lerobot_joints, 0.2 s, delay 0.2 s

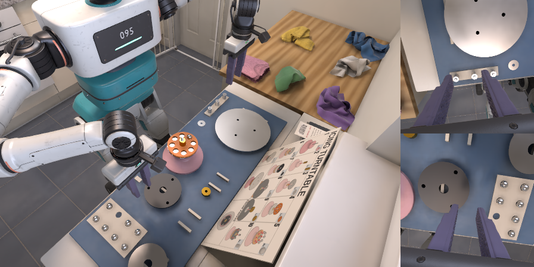R joints 86 53 -81 109 -90 96 -127, 434 -242 121, 0 1 -100, 5 -100 -1, 32. L joints 131 59 -121 120 -71 85 -123, 380 269 186, 0 0 -100, 6 -100 0, 50. Torso joints 334. Base. Camera 735 -376 746, -38 49 -78, 76 65 4
{"right_j1.pos": 85.7, "right_j2.pos": 53.5, "right_j3.pos": -80.8, "right_j4.pos": 109.3, "right_j5.pos": -90.2, "right_j6.pos": 96.0, "right_j7.pos": -127.4, "right_grip.pos": 25, "left_j1.pos": 130.6, "left_j2.pos": 59.5, "left_j3.pos": -120.9, "left_j4.pos": 119.6, "left_j5.pos": -70.7, "left_j6.pos": 85.1, "left_j7.pos": -123.0, "left_grip.pos": 39, "t1.pos": 334.5, "forward.pos": 0.0, "left.pos": 0.0, "turn_left.pos": 0.0}

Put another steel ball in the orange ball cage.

{"right_j1.pos": 83.8, "right_j2.pos": 62.3, "right_j3.pos": -84.4, "right_j4.pos": 105.4, "right_j5.pos": -92.6, "right_j6.pos": 90.9, "right_j7.pos": -140.1, "right_grip.pos": 25, "left_j1.pos": 130.9, "left_j2.pos": 59.4, "left_j3.pos": -120.7, "left_j4.pos": 119.3, "left_j5.pos": -70.3, "left_j6.pos": 85.6, "left_j7.pos": -123.1, "left_grip.pos": 39, "t1.pos": 330.7, "forward.pos": 0.0, "left.pos": 0.0, "turn_left.pos": 0.0}
